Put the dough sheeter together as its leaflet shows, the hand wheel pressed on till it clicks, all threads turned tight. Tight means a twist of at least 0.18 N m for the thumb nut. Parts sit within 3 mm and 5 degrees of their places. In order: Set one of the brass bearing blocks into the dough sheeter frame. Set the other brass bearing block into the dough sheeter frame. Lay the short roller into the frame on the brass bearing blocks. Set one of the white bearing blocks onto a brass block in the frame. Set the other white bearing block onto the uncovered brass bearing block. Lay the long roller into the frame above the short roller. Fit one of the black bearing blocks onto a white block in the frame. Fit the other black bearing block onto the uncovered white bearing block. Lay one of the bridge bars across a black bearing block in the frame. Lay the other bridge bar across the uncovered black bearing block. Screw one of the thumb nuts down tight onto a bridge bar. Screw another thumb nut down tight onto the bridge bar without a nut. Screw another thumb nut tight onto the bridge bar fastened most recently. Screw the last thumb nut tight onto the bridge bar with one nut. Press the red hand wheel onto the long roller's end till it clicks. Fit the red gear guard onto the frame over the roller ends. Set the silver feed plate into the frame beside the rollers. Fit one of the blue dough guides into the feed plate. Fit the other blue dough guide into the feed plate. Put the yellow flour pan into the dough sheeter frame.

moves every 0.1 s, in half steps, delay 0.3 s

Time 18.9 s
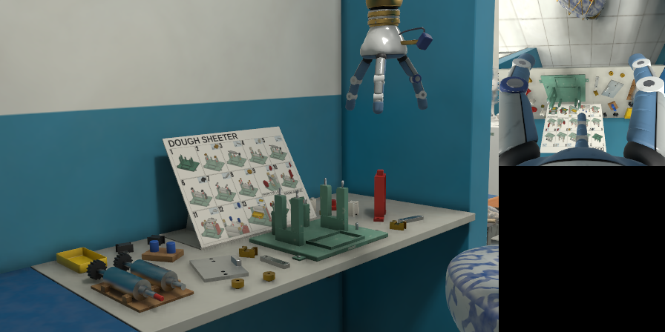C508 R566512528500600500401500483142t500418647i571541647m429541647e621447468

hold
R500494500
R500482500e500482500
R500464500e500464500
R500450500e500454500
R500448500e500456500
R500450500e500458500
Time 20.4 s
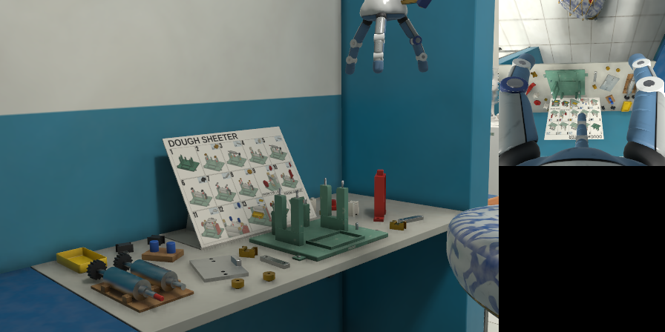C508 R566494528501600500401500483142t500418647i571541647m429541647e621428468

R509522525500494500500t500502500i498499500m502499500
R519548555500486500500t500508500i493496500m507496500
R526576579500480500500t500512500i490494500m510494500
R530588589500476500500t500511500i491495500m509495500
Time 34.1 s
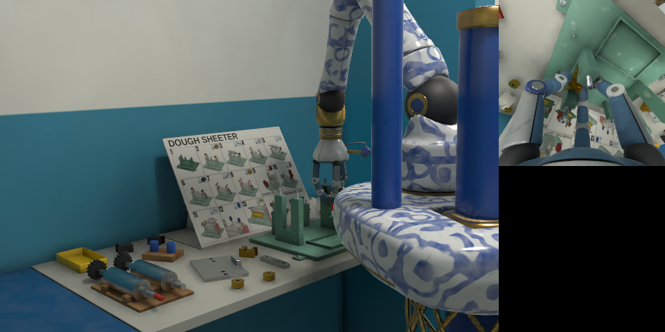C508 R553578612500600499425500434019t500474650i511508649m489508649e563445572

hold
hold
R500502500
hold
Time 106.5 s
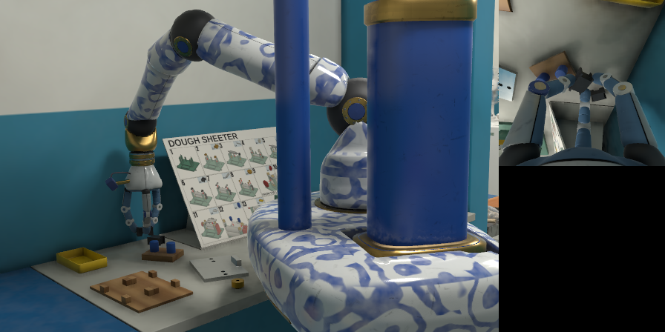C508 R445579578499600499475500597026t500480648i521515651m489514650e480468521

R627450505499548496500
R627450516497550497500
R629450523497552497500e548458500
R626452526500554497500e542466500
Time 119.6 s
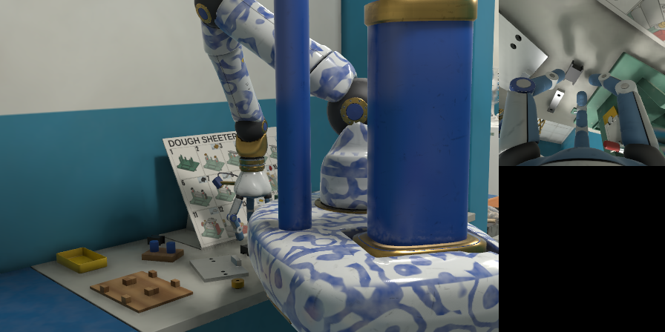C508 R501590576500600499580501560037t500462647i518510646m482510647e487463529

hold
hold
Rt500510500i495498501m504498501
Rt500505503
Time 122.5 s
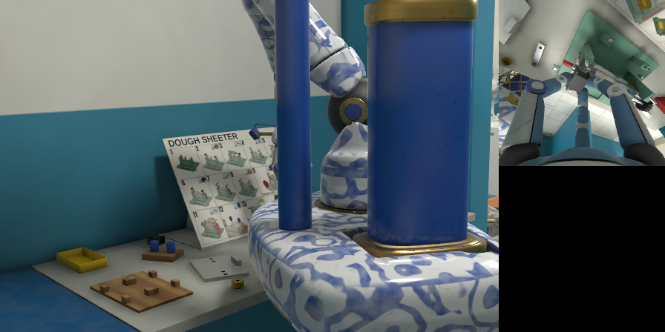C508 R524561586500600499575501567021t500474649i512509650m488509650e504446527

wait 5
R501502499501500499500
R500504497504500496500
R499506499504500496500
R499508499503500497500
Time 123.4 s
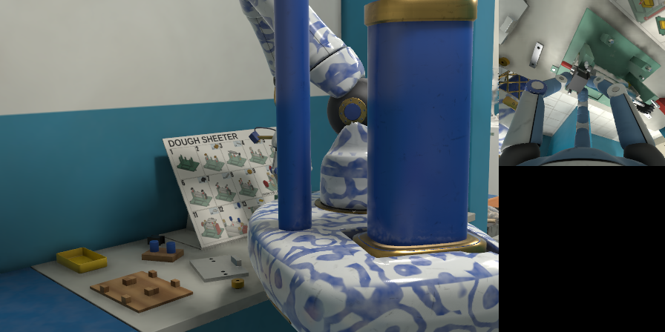C508 R525562586500600499575500566021t500474649i512509650m488509650e504447527

R500512500
R500512500
R500510500
R499510499
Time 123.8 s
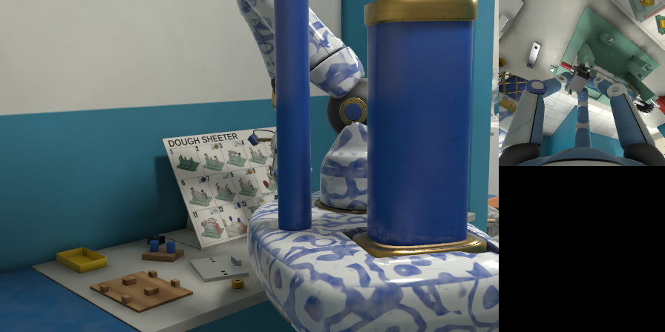C508 R525563586502600502575497566021t500474649i512509650m488509650e502447527

R499512499
R500512500
R500512500
R499510499
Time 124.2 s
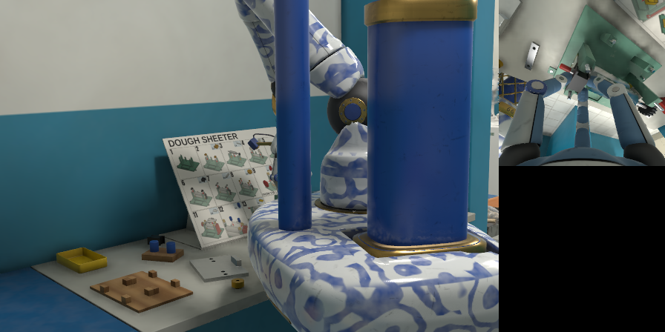C508 R524566586502600502575497566021t500474649i512509650m488509650e502448528

R499508499
hold
hold
Rt500492500i505503500m495503500
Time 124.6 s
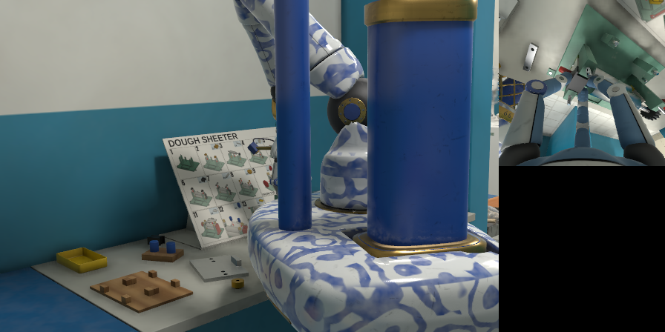C508 R524568586502600502575497566021t500474649i512509650m488509650e501449530

Rt500494499
Rt500495498
Rt500494498i505502499m495502499
Rt500493500i506503501m493503501
Rt500498501i506503500m494503500
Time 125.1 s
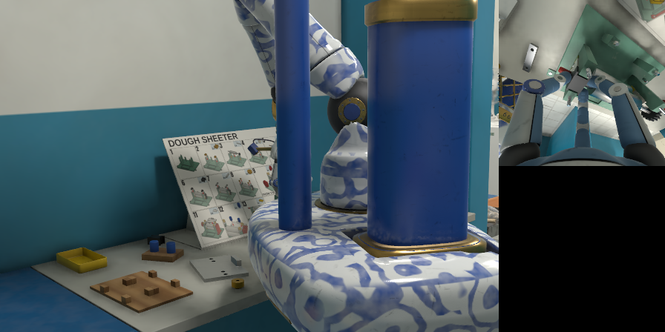C508 R524568585502600501575498566029t500470648i515511649m485512650e501449530

Rt500503500i505501499m495502499
Rt500507499i505501499m495501499
Rt500508499i504501499m496501499
Rt500504500i503501499m497501499
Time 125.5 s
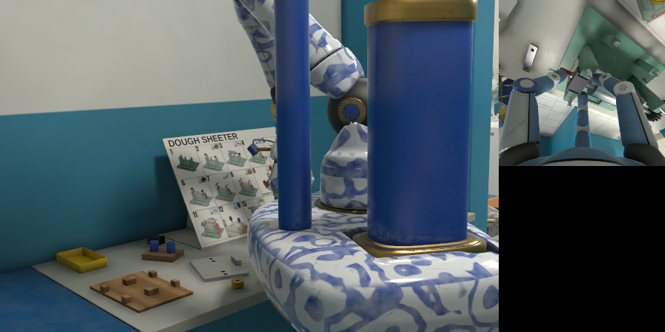C508 R524568585502600502575497566041t500465648i521514650m479514650e501449530

Rt500501500
Ri501500499m499500499
R500494500i500499499m501499499
R500464500t500499500m501499499e501488476
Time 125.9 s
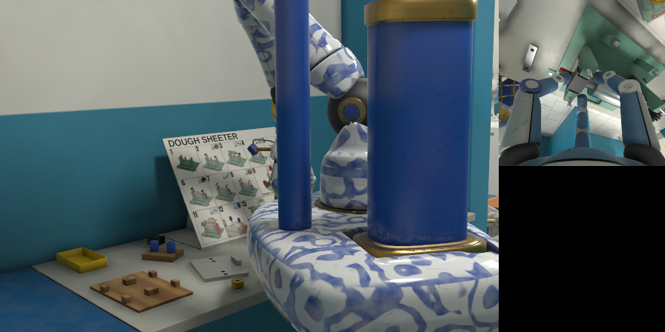C508 R524568585502600502575497566042t500472647i525515648m475515648e501449530

R492432497500498500500
R458418492501492499500
R422428488503486497500
R391472482506480494500
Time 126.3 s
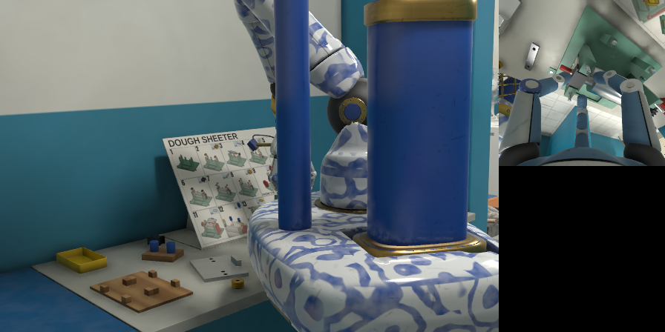C508 R524561585502600502574497567041t500471647i525514647m475515647e502446525

R377516479506476494500e449526452
R370544478506476494500
R370552478504476496500
R373554478506476497500
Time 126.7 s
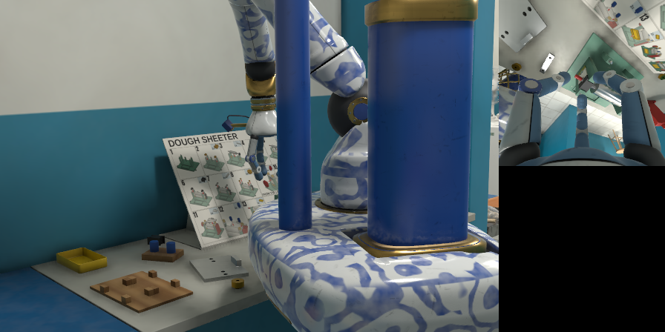C508 R501556582505600506563492577041t500471647i525514647m475515647e498446512

R371554482507476499500
R371556491507478499500e443564483
R373558503506480500500e442576496
R379560526506482500500
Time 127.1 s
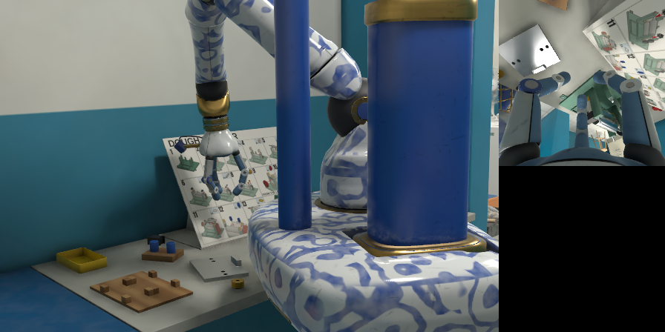C508 R474567578508599511549486586041t500471647i525514647m475515647e486456506

R387558546504488501500
R400556567501492501500
R413554580
R437550570
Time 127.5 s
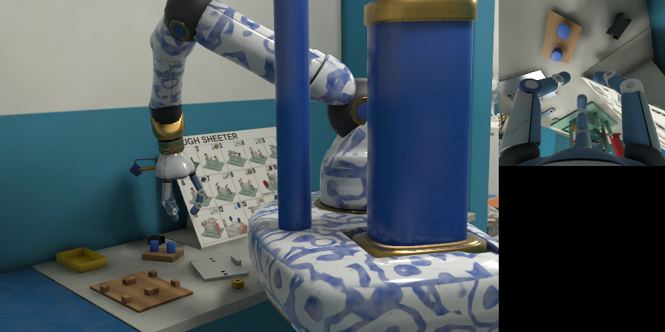C508 R453577583508599515540483590041t500471647i525514647m475515647e474474509

R459544547
R480524523
R493508510
hold
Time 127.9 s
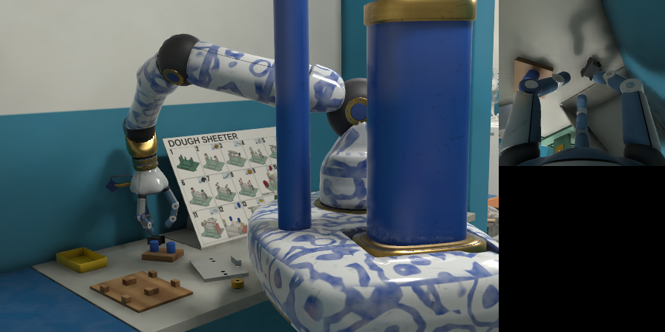C508 R439588596508599515539483591041t500471647i525514647m475515647e470491522

hold
Rt500510500i501501500m498501500
Rt500512499
Rt500520492
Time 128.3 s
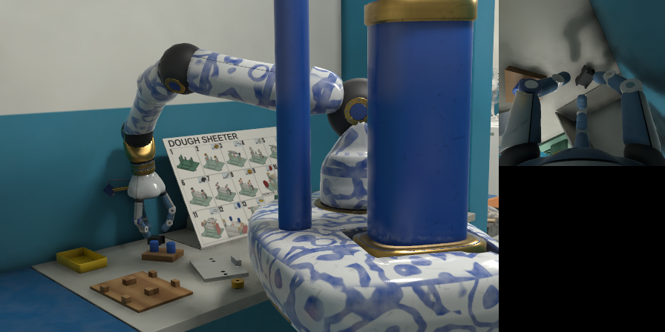C508 R438589597507599515539483591041t500471647i525514647m475515647e470492523

Rt500522488
Rt500521487
Rt500519485
Rt500516486
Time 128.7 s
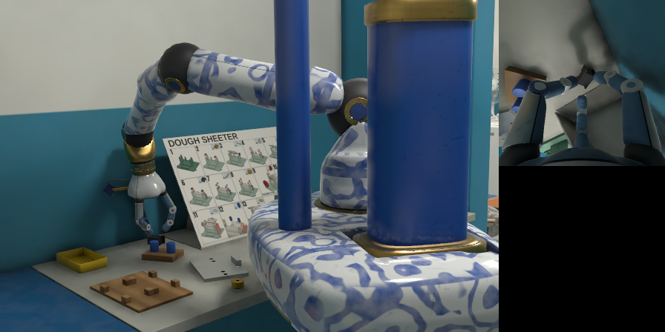C508 R438589597507599515539483591029t500492641i526515647m474516647e470492523

Rt500514487
Rt500511489
Rt500511485
Rt500510488
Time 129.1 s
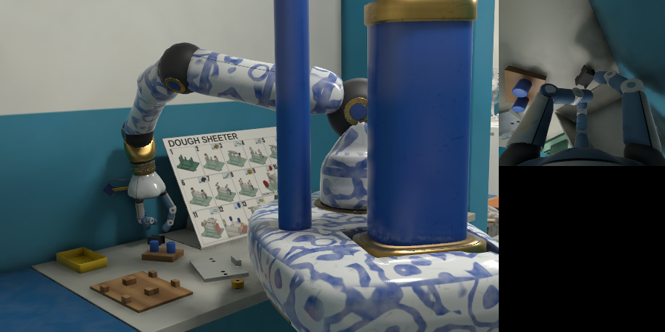C508 R438589597507599515539483591034t500514623i526515647m474516647e470492523

Rt500506491
R500504500t500502495
R501518501t500500497
R501532501t500500497
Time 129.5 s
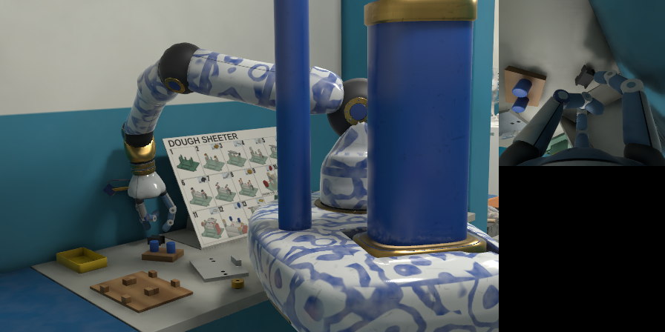C508 R438589597507599515539483591042t500527609i526515647m474516647e470492523

R501536501t500500496
R501530499t500501496
R500516500t500500496
Rt500500496
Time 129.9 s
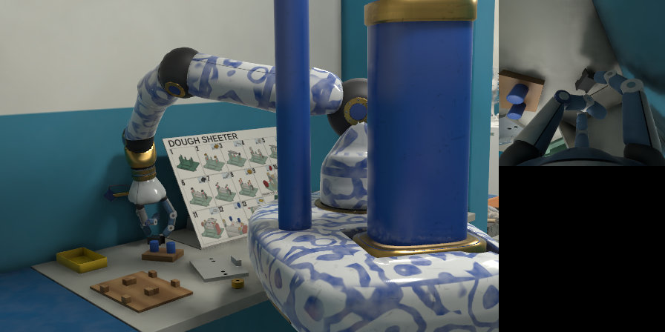C508 R438594597507599515539483591042t500527604i526515647m474516647e470495525

hold
Rt500500499
Ri493496500m507495500
Rt500501501i494497501m505497501
Rt500501501i494497501m506497501
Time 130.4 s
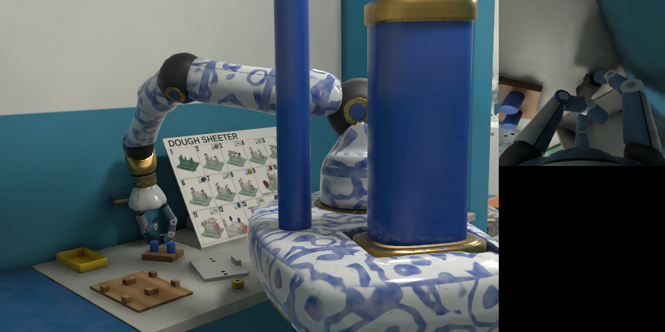C508 R438596597507599515539483591042t500527599i526515647m474515647e469496525

Rt500501502i494497501m506497501
Rt500501503i494497501m506497501
Ri494497501m506497501
Ri493497500
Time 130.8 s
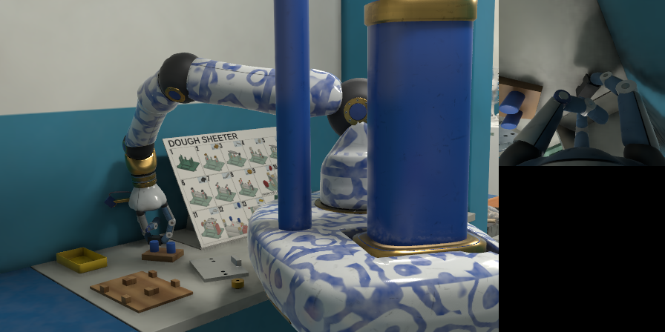C508 R438596597507599515539483591035t500528600i520512648m479512648e469496525

Ri492496499m508497499
Ri492497498
hold
Ri492499498
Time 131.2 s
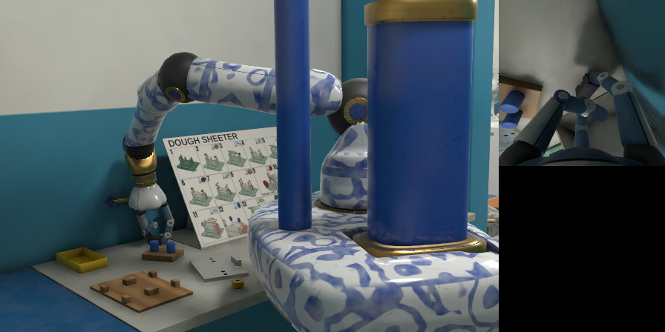C508 R438596598507599516539483591033t500529603i519510651m479511651e469496525

hold
hold
R515480484e498478476
R532462464
R558462433
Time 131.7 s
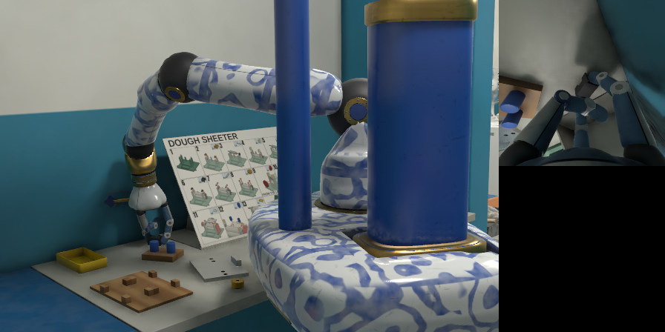C508 R438596597507599516539483591032t500529603i519509651m480510651e469496525

R582476409
R597486399500502500500
R606486405500504500500
R618486434499510499500e534432466
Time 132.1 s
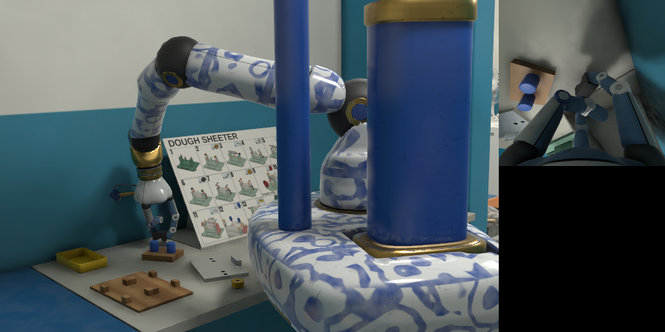C508 R449590585506599516539483591032t500529603i519509651m480510651e471482513

R629488473497518497500e533446498
R625494525499526496500
R608502562500528497500
R572526558499522499500
